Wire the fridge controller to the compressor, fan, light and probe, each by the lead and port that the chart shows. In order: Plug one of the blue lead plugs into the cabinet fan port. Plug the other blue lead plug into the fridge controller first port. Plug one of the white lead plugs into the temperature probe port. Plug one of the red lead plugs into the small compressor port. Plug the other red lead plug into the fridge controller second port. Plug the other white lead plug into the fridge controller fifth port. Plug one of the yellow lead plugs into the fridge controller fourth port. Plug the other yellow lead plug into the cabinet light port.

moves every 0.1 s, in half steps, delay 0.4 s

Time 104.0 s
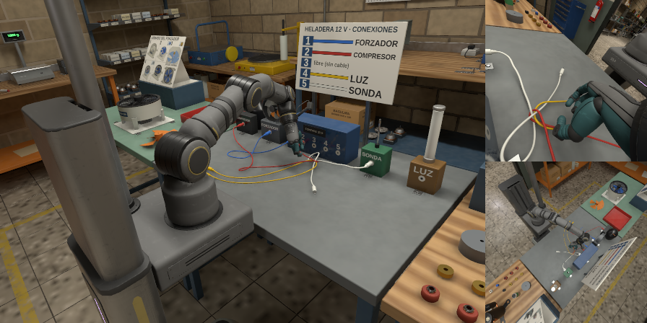C527 R542630510537593502469514406012t514522590i514557592m505536562e496560469

R511504454494560504500e535542475
R509506454496560504500e535534471
R510508452496560504500e537524465
R510512446496560506500e539514457
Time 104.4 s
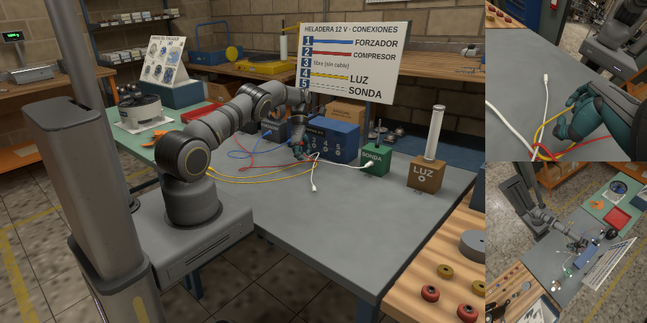C527 R544630499531594482432509428012t514522590i514557592m505536562e502567466

R508516444494560506500e542512451
R506520448494558506500e538510447
R506522452494556504500e536510439
R505520456496554504500
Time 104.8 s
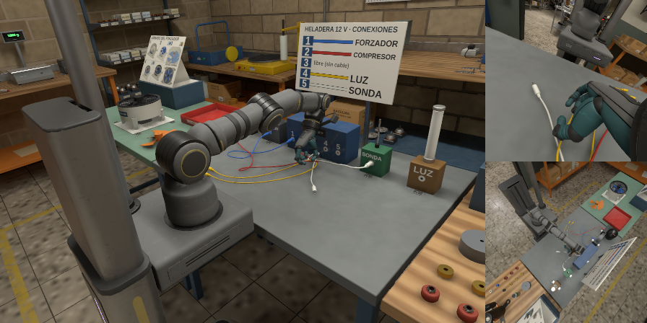C527 R545632490519593470409505459012t514522590i514557592m505536562e509573461

R503516464496544504500
R503512474498532504500e517508459
R500508486500518502500
R500504494500510500500
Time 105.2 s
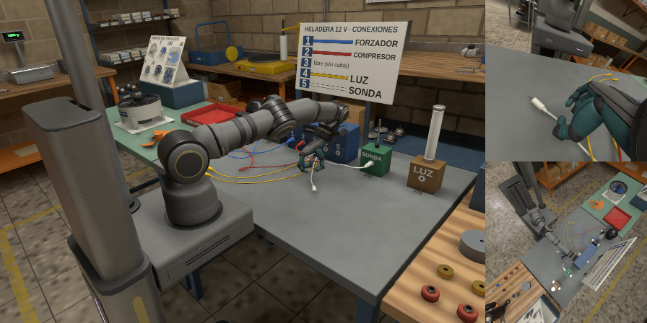C527 R546635481503592462400501495012t514522590i514557592m505536562e516575451

R500500498
hold
hold
hold
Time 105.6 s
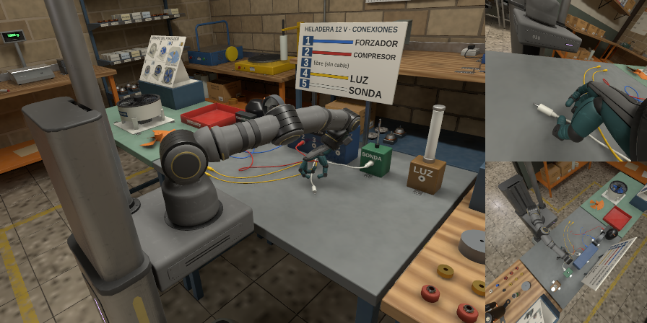C527 R546638476494592461401500514012t514522590i514557592m505536562e520576443

hold
R497510484500494500500
R493522470500492500500
R493526466500492500500
R495524474500494500500
R498522486
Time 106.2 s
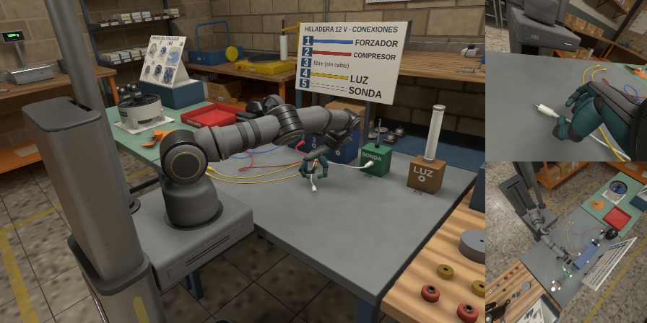C527 R546638476494592461401500515012t514522590i514557592m505536562e520576442

R500520492
R500514496
hold
hold
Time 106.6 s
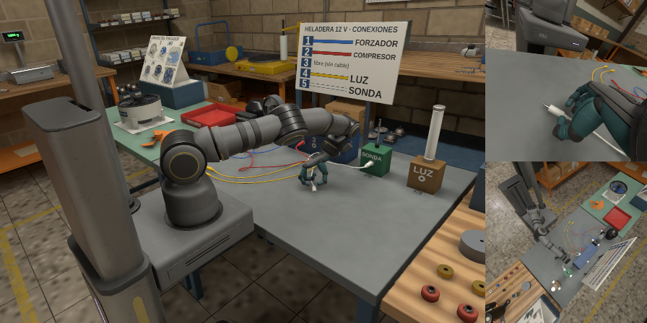C527 R545642471496592460401500511012t514522590i514557592m505536562e521574438

hold
hold
Rt501504500i501495500
hold
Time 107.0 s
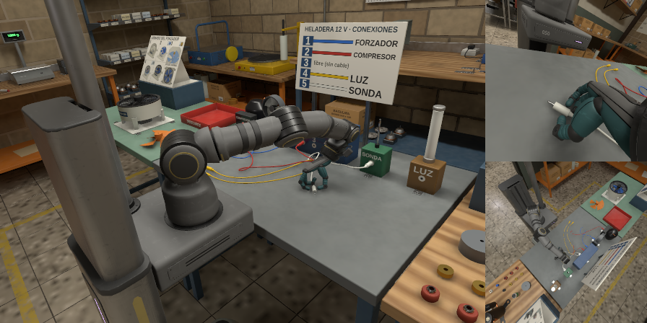C527 R545645470496592460401500510012t514522590i514557591m505536562e522575437

Ri500495500
Rt500503500i500495500
Ri500495500
Ri501495500
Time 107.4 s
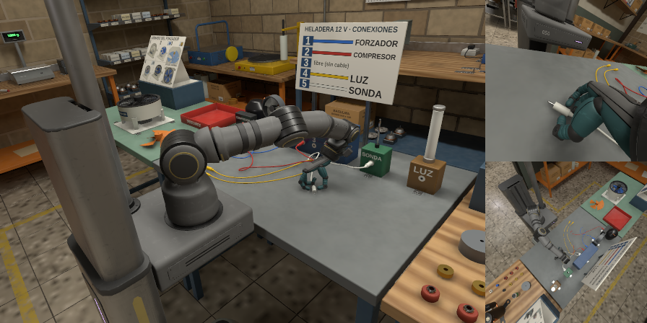C527 R545645470496592460401500510012t514522590i514557591m505536562e522575437

Rt500499499i500499499
Rt500502498i501496497m500500498
Rt500506497i501494496m500500497
Rt500504498i500497498
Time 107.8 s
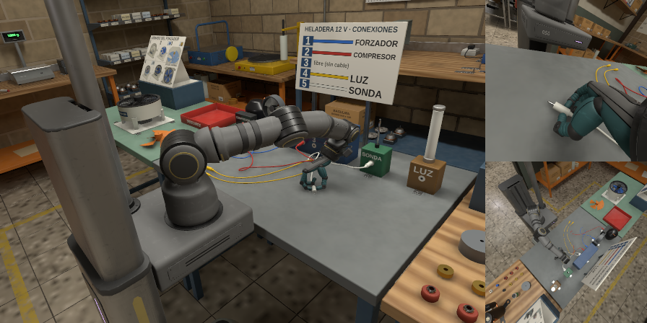C527 R545645470496592460401500510004t515527590i515550592m505536562e522575437

R500492500t500503499i500497500m500500497
R500478502t501503499
R502470504502494500500m500500497
R504472506502484500500t501504499i501496498
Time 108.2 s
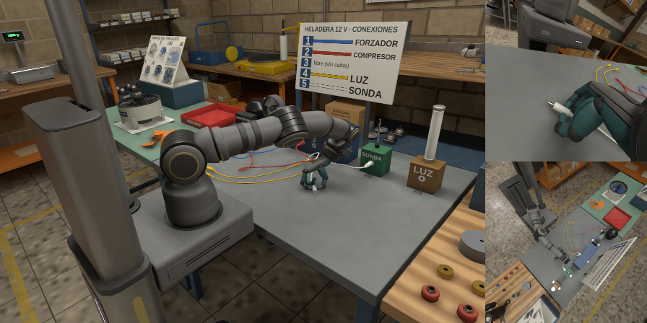C527 R545645470496592460401500510003t515527590i516548590m505536561e522575437

R506478508504470500500
R506478512504458498500m500500498
R507476516504450498500
R509474518506446496500
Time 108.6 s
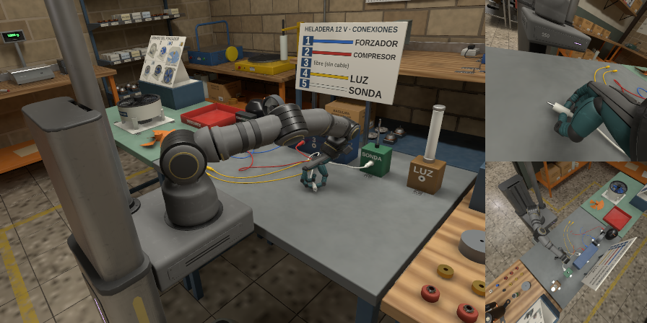C527 R545642470496592461400500509003t515527590i515548592m505536558e522573437

R511474520506444498500t500505499m500501498
R513476520506442496500
R513478524506442496500
R515482524506442496500
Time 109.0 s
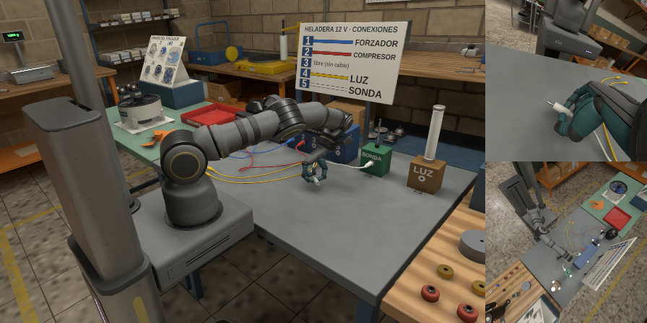C527 R547638473506593463401501485003t515527590i516548591m505536555e520571441

R515486524506442498500
R515488523506444498500
R513492522506444498500
R513494524506442496500
